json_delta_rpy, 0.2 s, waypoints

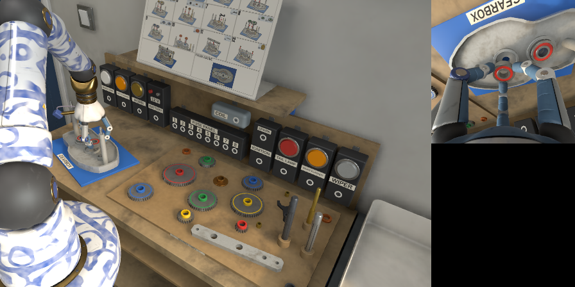R 459 345 61, 0 0 -100, 89 45 0, 36, tips 0 -25 146, 23 14 146, -23 13 146. Base. Camera -122 -467 685, 72 43 -55, 54 -84 7

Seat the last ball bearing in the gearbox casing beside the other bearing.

{"arm": {"position": {"x": -5.3, "y": 9.9, "z": -10.3}, "grip": 0.15, "thumb": {"thumb_x": 0.0, "thumb_y": 9.8, "thumb_z": -3.5}, "index": {"index_x": -13.1, "index_y": -7.7, "index_z": -5.6}, "middle": {"middle_x": 13.1, "middle_y": -7.7, "middle_z": -5.6}}, "base": {"forward": 0.0, "left": -0.2, "turn_left": 0.0}}
